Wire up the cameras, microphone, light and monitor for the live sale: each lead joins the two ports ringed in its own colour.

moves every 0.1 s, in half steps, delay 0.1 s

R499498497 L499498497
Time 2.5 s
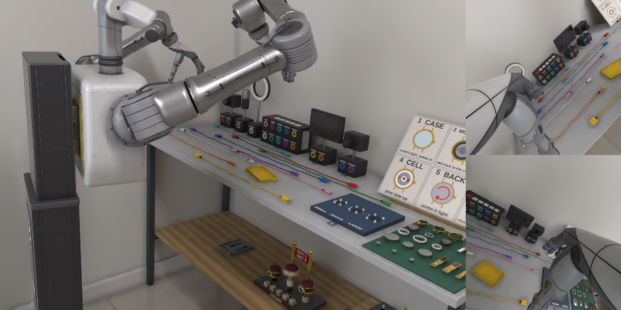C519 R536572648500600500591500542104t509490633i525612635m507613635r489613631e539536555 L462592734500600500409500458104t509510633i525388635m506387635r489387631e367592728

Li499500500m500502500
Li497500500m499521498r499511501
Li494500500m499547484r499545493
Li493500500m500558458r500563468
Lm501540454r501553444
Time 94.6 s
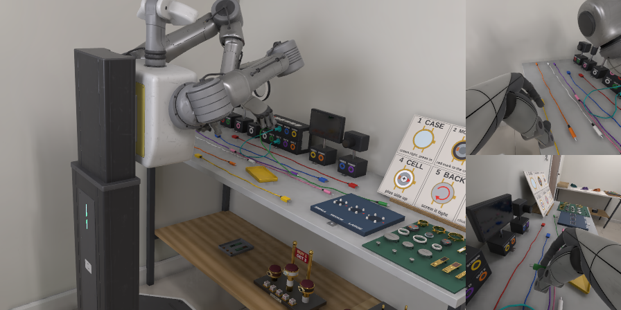C519 R545633719536589527561499420000t518541622i519561623m507549567r489547559e547557660 L492631687546581536562500421016t516473622i518426623m507453580r489456571e498529696

Rt502516493m500499501
Rt501516492
Rt502516492r500499501
R501498498t502516492
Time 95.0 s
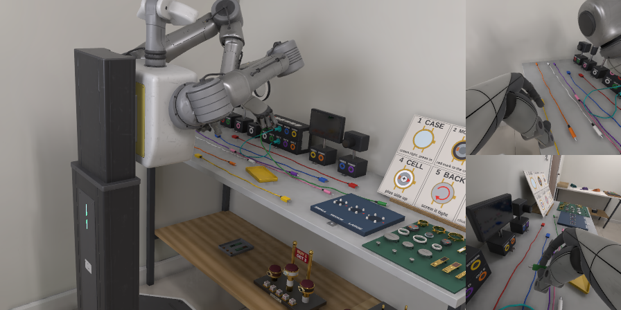C519 R545633720536589527561499421000t518541622i522561623m507548567r489547559e547557660 L492631687546581536562500421016t516473622i518426623m507453580r489456571e498529696

Rt502516492
Rt502516492
R499498497t502517492
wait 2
B500502500
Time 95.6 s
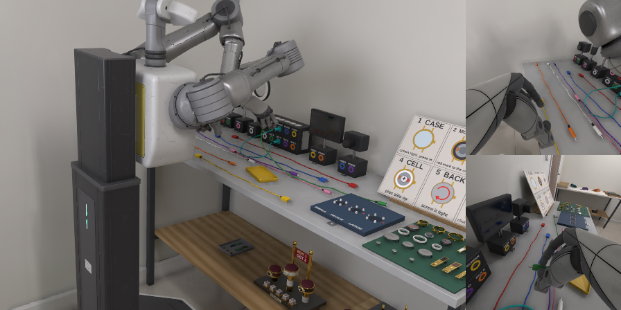C519 R545633719536589527561499421000t518541622i522561623m507548567r489546560e547557660 L492631687546581536562500421016t516473622i518426623m507453580r489456571e498529696

B500511500
B501526499
B501541499
B501552499
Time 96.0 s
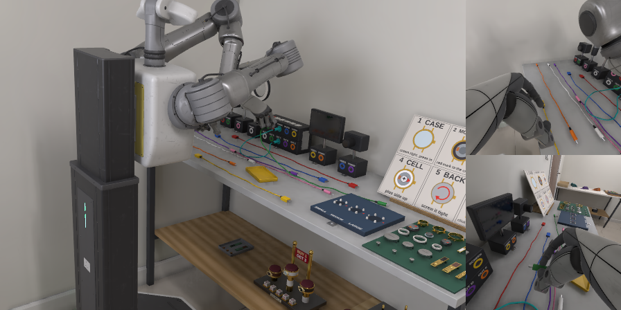C519 R542633724536589527561500421000t518541622i522561623m507548567r489546560e542557667 L489631691546581536562500421016t516473622i518426623m507453580r489456571e492529704

B501557500
B501556499
B501549499
B501537499
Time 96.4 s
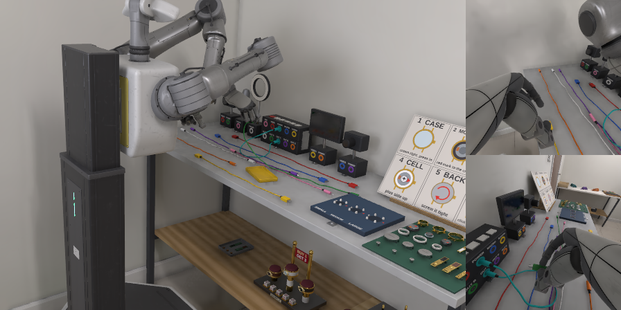C519 R527633744537589527561499420000t518541622i522561623m507548567r489546560e528557685 L474631711546581535562499421016t516473622i518426623m507453580r489456571e479529722

B500522500
hold
R503498491502500501500
hold
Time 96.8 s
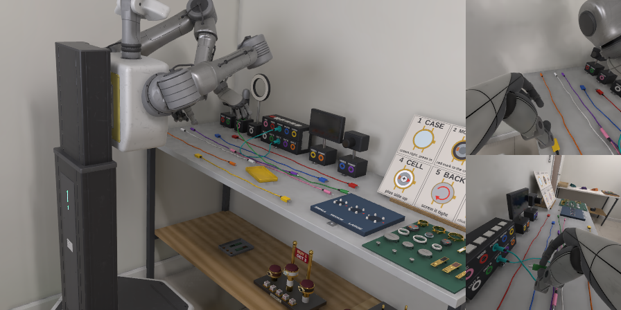C519 R522633750537589527560499420000t518541622i522561623m507548567r489546560e525557689 L469631717546581535561499421016t516473622i518426623m507453580r489456571e475529726

hold
R494498504
hold
hold
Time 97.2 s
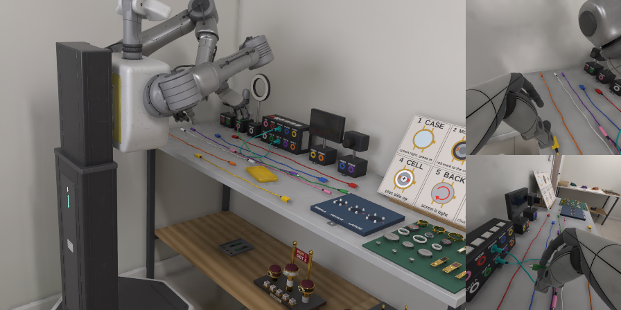C519 R523633749536589527560499420000t518541622i522561623m507548567r489546560e525557690 L469631717546581536561500421016t516473622i518426623m507453580r489456571e475529727

hold
R523498512t505517492e493490502
R547500531t505517492e489494507
R563512545t505519491i501483491e492514510
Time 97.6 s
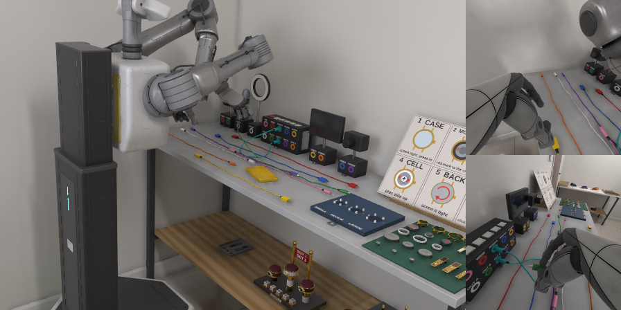C519 R526633751537589527560499420000t518541622i522561623m507548567r489546560e524556690 L469631717546581536561500421016t516473622i518426623m507453580r489456571e475529727

R565530545502502501500t506522488i502480488
R547554531t506526486i503477486
R523572514t507529483i506475483
R511578506t507532481i507472480
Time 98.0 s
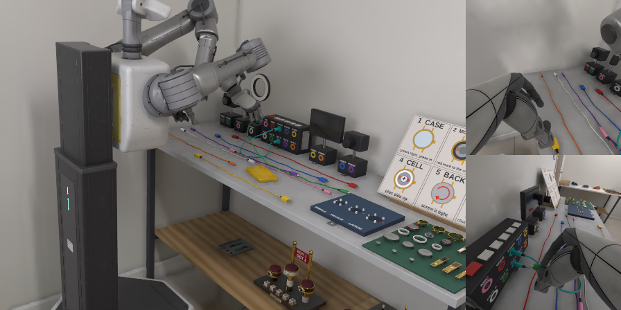C519 R537642759536589527559500419000t518541622i519561623m507548567r489546560e523565693 L469631717546581536562500421016t516473622i518426623m507453580r489456571e475529727

R514572509t507535478i507470477
R523558518
R534540524t505535479i508468475
R535528527t505535479
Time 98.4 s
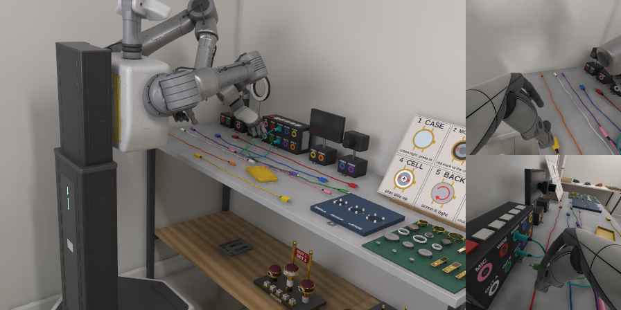C519 R542656762536589527559500420000t518542622i519561623m507548567r489546560e521575696 L469631717546581536561500421016t516473622i518426623m507453580r489456571e475529727

R532518524t505535479
R519510513t505535478i508467474
Rt505535478
Rt505535478
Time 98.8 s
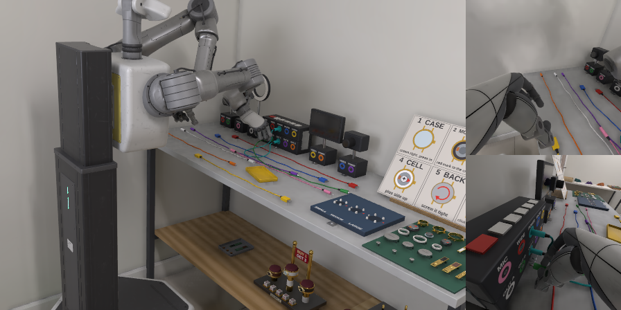C519 R547660766537589527559500420000t518542622i519562623m507548567r489546560e519579697 L469631717546581536561500421016t516473622i518426623m507453580r489456571e475529727

Rt505535478
Rt505535478
R501498504497498503500t505535478
R501498509496496505500t505535478
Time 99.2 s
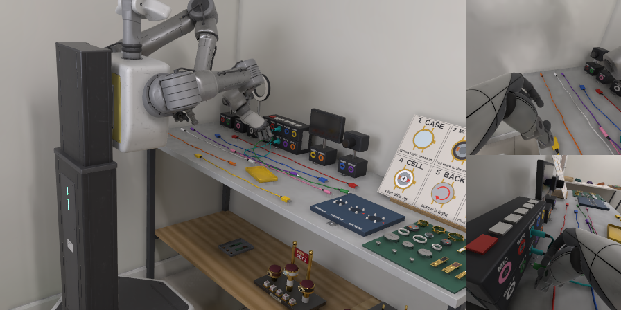C519 R547660767536589527560500420000t518542622i519562623m507548567r489546560e518580698 L469631717546581536561500421016t516473622i518426623m507453580r489456571e475529727

R501498509496496505500t505534478
R501498509496496505500t505534478
R506498508t505534478
R509498510t505534478
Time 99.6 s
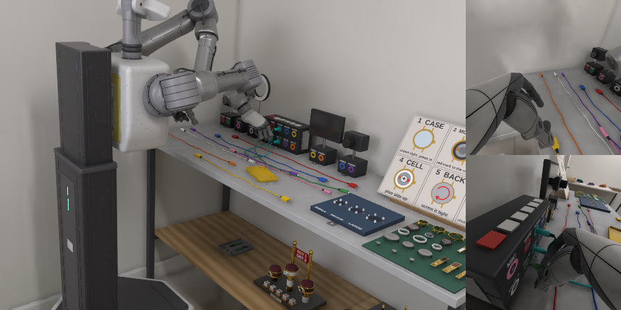C519 R548660769533591525561500421000t518542622i519562623m507548567r489546560e517581699 L469631717546581536561500421016t516473622i518426623m507453580r489456571e475529727

R510500508t505534478
R508500507t505534478
R510500508497498501500t505534478
R512498508t505534478
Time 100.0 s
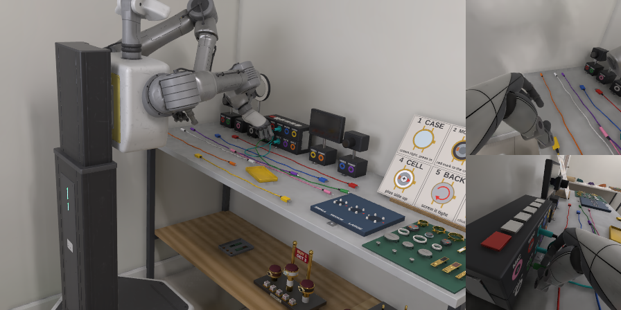C519 R548660770533591525560500420000t518543622i519562623m507548567r489546560e515582699 L469631717546581536561500421016t516473622i518426623m507453580r489456571e475529727

R513498506t505534478
Rt505534478
Rt505534478
Rt505534478
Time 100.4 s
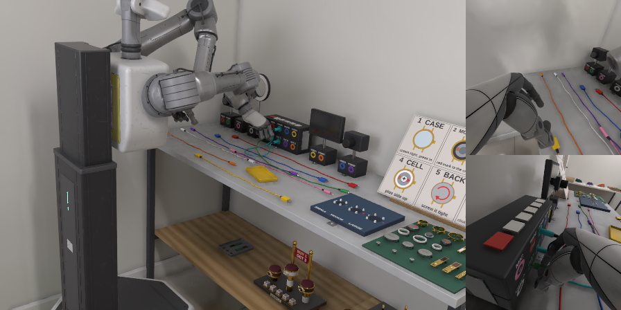C519 R549660770534591525560500420000t518543622i519562623m507548567r489546560e515583700 L469631717546581536561500421016t516473622i518426623m507453580r489456571e475529727

Rt505534478
Rt505534478
Rt505534478
R513498506t505534478
R516498508t505534478
R518498508t505534478
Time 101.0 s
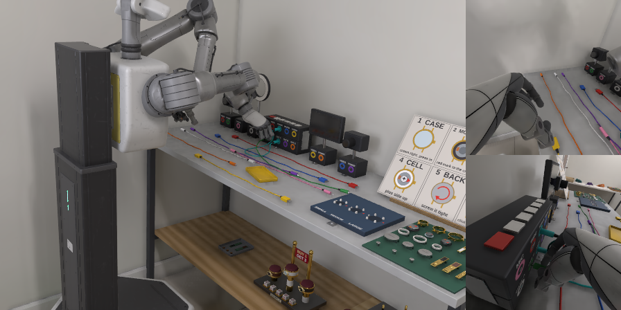C519 R549660770534591525560500420000t518543622i519562623m507548567r489546560e514584700 L469631717546581536561500421016t516473622i518426623m507453580r489456571e475529727

R520498511t505534478
R513498506t505534478
Rt504534478
Rt504534478
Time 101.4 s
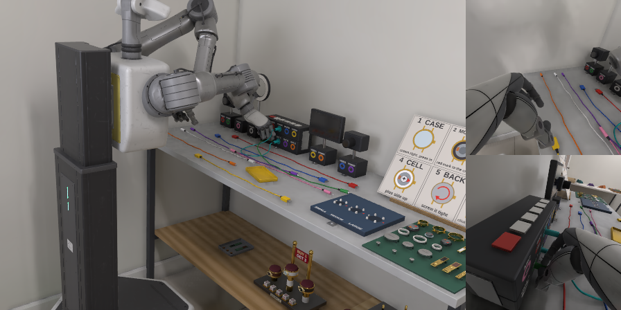C519 R550660771533591524561499420000t518543622i519563623m507548567r489546560e513584701 L469631717546581536561500421016t516473622i518426623m507453580r489456571e475529727

Rt504534478
Rt504534478
R506496500t504534478
R501494496t504534478
R499494496t504534478
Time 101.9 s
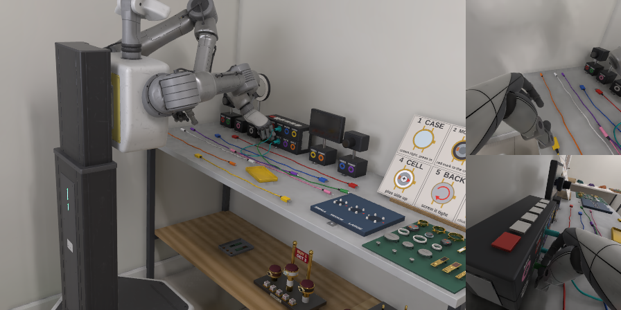C519 R550660771533591524561499421000t518543622i519563623m507548567r489546560e514584700 L469631717546581536562500421016t516473622i518426623m507453580r489456571e475529727

Rt504534478
Rt504534478
Rt505534478
Rt504530482i507469479
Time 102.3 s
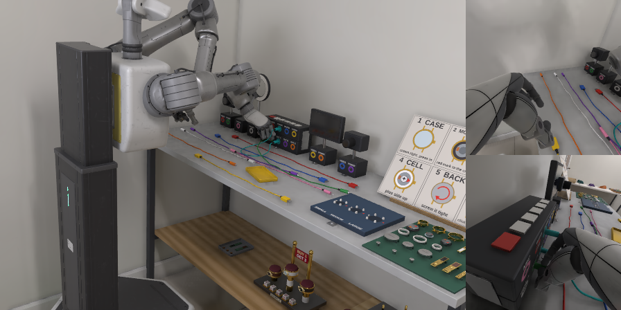C519 R550660771533591524561499421000t518543622i519563623m507548567r489546560e514583700 L469631717546581536561500421016t516473622i518426623m507453580r489456571e475529727

R499496497t501513494i503486493
R501498498t500499500i500500501
R500500500500500500500i500501500
R500498500t500499500i499501500
R491488495i500501499
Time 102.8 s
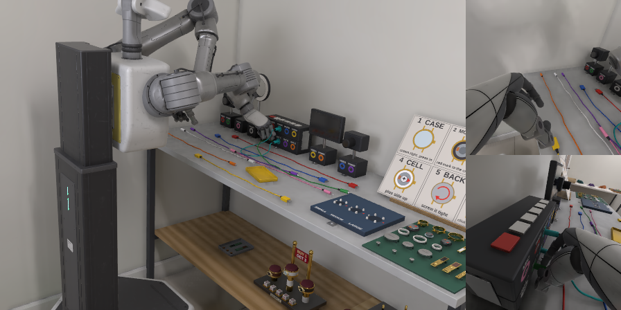C519 R550660771533591524561499420000t518541623i519564624m507548567r489546560e514584700 L469631717546581536561500421016t516473622i518426623m507453580r489456571e475529727

R480472491t500498500i500502500
R461468491t499493500i499506500m500499503r500499502
R444470496t498489500i498511500m500499506r500499505
R443456493t498489500i498513499m500500506r500497507
